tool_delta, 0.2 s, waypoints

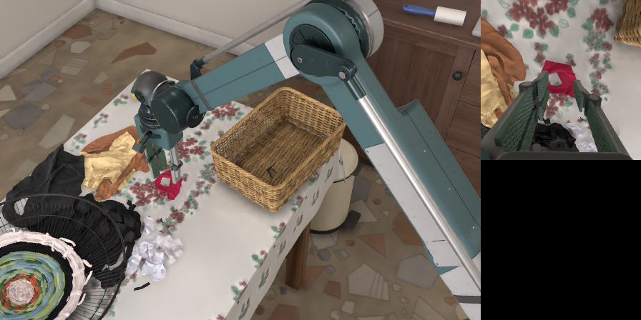R -237 1192 1068, 0 100 1, 84 0 -55, 50. Camera 1251, -2 73 68, 100 3 0

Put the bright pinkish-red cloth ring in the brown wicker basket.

R500500518500500500500
